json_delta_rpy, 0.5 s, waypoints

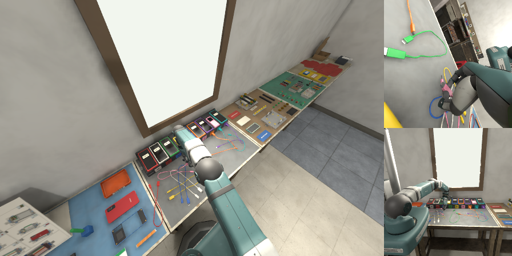R 180 524 40, -33 -8 -94, 19 -98 1, 5, tips 18 30 106, 19 56 108, 6 46 62. Base. Head 52 50. Camera -13 234 825, 40 51 -77, 79 -62 0

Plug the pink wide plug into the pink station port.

{"arm": {"position": {"x": -12.0, "y": -3.5, "z": 30.9}, "rotation": {"roll": 11.7, "pitch": 5.9, "yaw": 12.6}, "grip": 0.00, "thumb": {"thumb_x": 0.2, "thumb_y": 4.0, "thumb_z": -2.8}, "index": {"index_x": 1.8, "index_y": -9.0, "index_z": -5.3}, "middle": {"middle_x": 0.0, "middle_y": -0.6, "middle_z": 0.1}}}
